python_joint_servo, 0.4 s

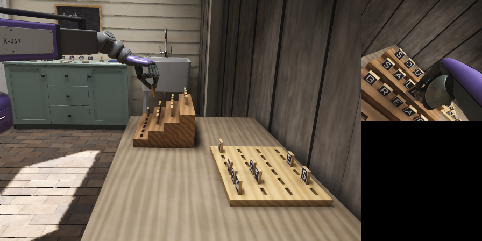R joints -67 88 162 -55 -74 73, 466 593 180, 32 -11 -94, 95 4 32, 3, tips 16 40 122, 21 60 122, 3 57 124, -9 31 78, -18 32 70. Torso joints 658. Base. Camera 526 -543 382, 5 96 -29, 100 -4 3
arm.servo_j([-1.178, 1.537, 0.162, -0.963, -1.286, 1.279])
arm.gripper.move(0.003)
arm.move_thumb(0.016, 0.040, 0.122)
arm.move_index(0.021, 0.060, 0.122)
arm.move_middle(0.003, 0.057, 0.124)
arm.move_ring(-0.009, 0.031, 0.078)
arm.move_little(-0.018, 0.032, 0.070)
torso.move(0.658)
base.move(0.000, 0.000, 0.000)

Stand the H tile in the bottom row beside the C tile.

arm.servo_j([-1.249, 1.443, 0.200, -0.988, -1.290, 1.401])
arm.gripper.move(0.000)
arm.move_thumb(0.016, 0.050, 0.118)
arm.move_index(0.021, 0.056, 0.121)
arm.move_middle(0.004, 0.050, 0.122)
arm.move_ring(-0.009, 0.031, 0.077)
arm.move_little(-0.018, 0.033, 0.071)
